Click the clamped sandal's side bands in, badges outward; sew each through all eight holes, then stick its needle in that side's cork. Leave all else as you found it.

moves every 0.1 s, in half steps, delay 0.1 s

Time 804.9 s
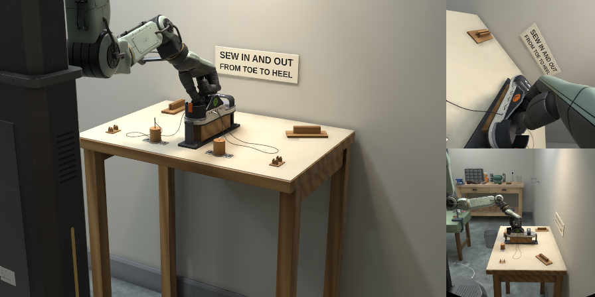C519 R490620691529594484556497583000t520548649i522566651m508553587r487548576e433564591

R508502493498490499500
R505502496
hold
R503500499
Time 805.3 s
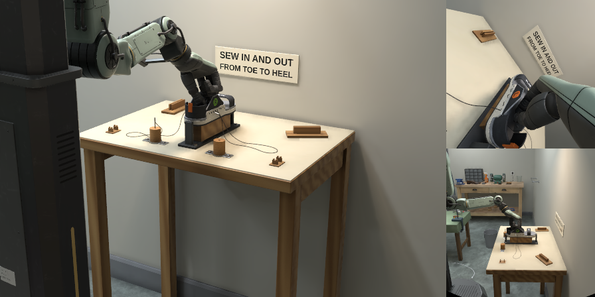C519 R491620690531594484551498586000t520548649i522566651m508553587r487548576e432564590

hold
hold
hold
hold
hold
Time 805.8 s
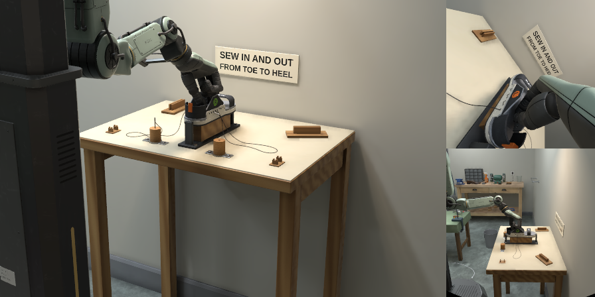C519 R491620690531594484551498586000t520548649i522566651m508553587r487548576e432564590

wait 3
Rt500503499i500497499
Rt500501500i500499500
Rt500499500i500501500
hold
Rt500499500i500501500
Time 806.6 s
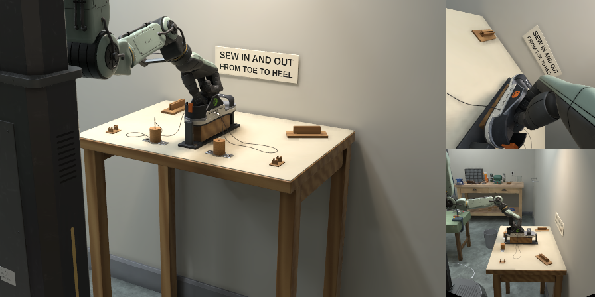C519 R491620690531594484551498586000t520548649i522566651m508553587r487548576e432564590

Rt500499500i500501500
Rt500497500i500503500
Rt500496500i499505500
hold
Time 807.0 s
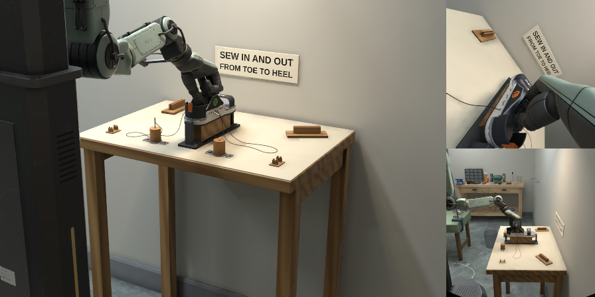C519 R491620690531594484551498586000t520546649i522568651m508553587r487548576e432564590

Ri500502500
Ri500499500m500500501r500500501
Ri500498499m500500502r500500502
hold
Rr500500502
Rm500500501
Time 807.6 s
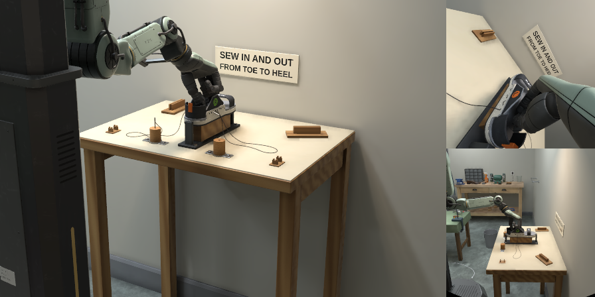C519 R491620690531594484551498586000t520543649i521570650m508553588r487548579e432564590

R497496501
R494476503
R490454506
R496434503
R510430494503500504500
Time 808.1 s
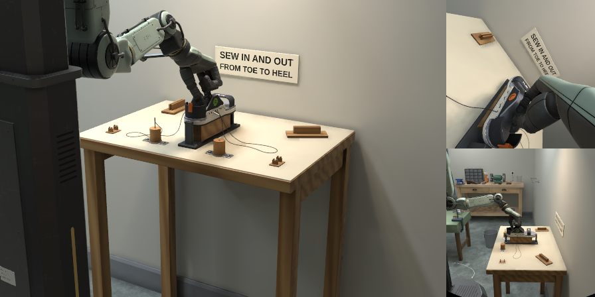C519 R490615691531594484551498586000t520543649i521570650m508553589r487548579e432564590

R535460478510502515500
R554496468515502522500t500499499i500501500
R551522469520504527500t500498499i500502500
R538534477521504528500
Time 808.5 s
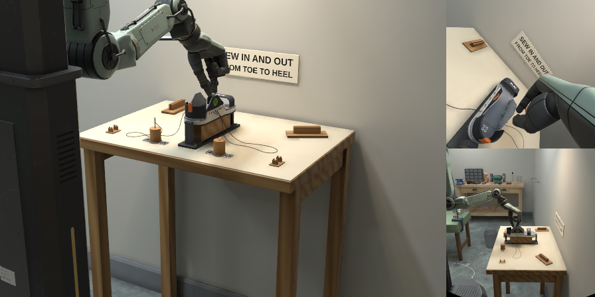C519 R496606687521597491552497585000t520543649i521570650m508553589r487548579e432564589

R528538481521504528500
R524536486519504524500
R514520492511502513500
R505506496
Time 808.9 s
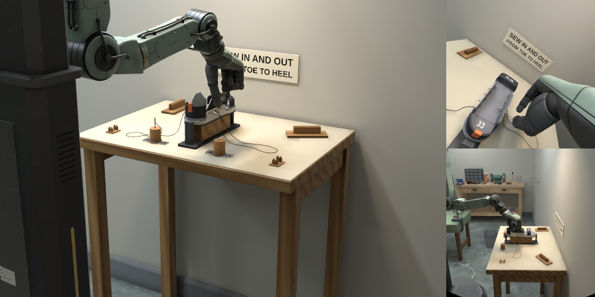C519 R502614683500600505555495583002t519541648i521571650m508553589r487548579e432564589

R500500500
R500500500500500500500
hold
hold
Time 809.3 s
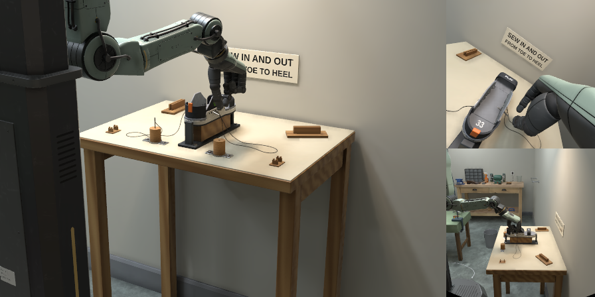C519 R503615683498600507555495583002t519541648i521571650m508553589r487548579e432564589

hold
hold
hold
R500504500503502511500
R502508501508502523500
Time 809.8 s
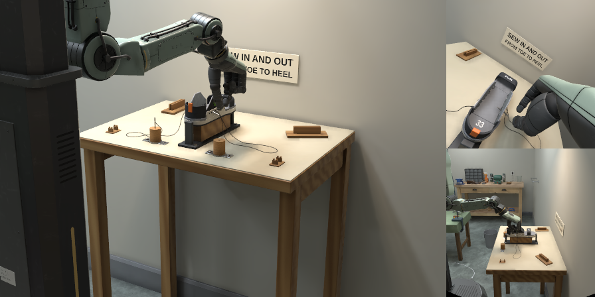C519 R503615683497600507555495583002t519541648i521571650m508553589r487548579e432564589

R504508500510502528500
R504508500510502528500
R504510502508502527500
R502510501508502527500
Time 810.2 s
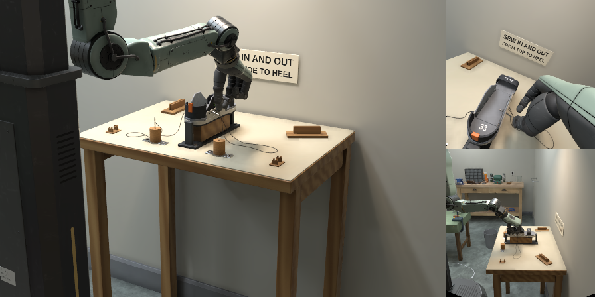C519 R503616683479597514557501582002t519541648i521571650m508553589r487548579e436564592

R503508499510502528500
R503508499511502526500
R503510499509502525500
R502512501508502527500
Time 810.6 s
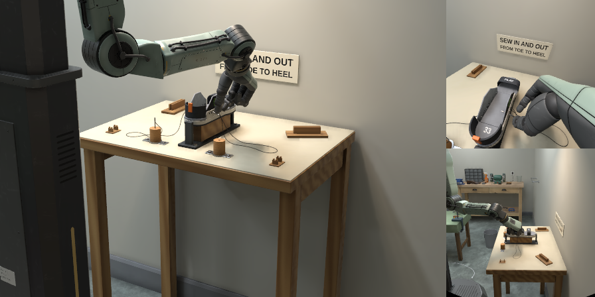C519 R502618684460589520557507582002t519541648i521571650m508553589r487548579e442564595

R502512501508502527500
R502510501508502527500
R502510501509500525500
R502512501509500525500
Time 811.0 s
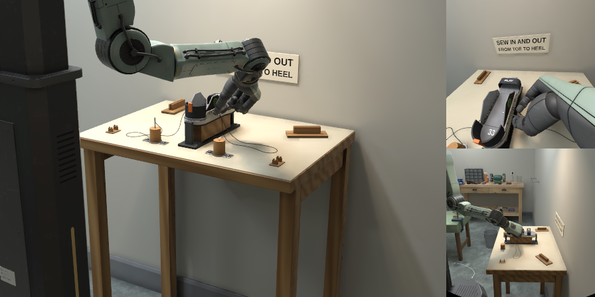C519 R502620684441576527556515582002t519541648i521571650m508553589r487548579e448562598

R496514503507502520500
R491516504503502511500
R492510502
R495502502500500500500
